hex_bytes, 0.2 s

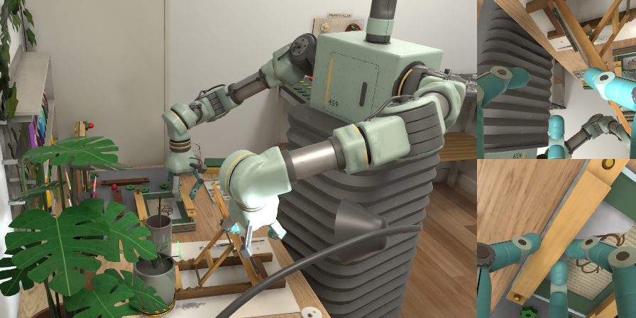R -120 707 1259, 7 100 -3, -95 5 -30, 23, tips 0 -25 146, 13 11 144, -12 10 145. L 70 528 850, 13 75 65, -91 36 -22, 61, tips 0 39 147, 33 -19 146, -33 -19 146. Base. Camera 763, 3 42 91, 100 -6 0

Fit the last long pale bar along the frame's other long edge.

7F8802867800800800F2180080080080080080080080080080080080080080080091B800800800800800800800800800800800800
